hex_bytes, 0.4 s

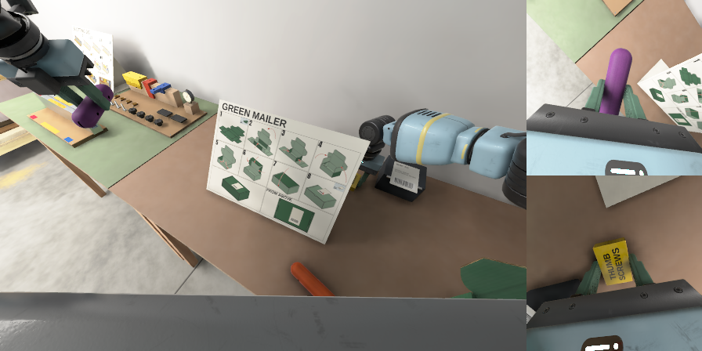R 315 526 449, 0 100 1, -82 0 57, 50. L -355 203 380, -3 91 40, 100 0 8, 33. Base. Camera 544, 0 75 66, 100 0 0

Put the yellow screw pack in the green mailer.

7FE8057FF800800800979800800800800800800C73800800800
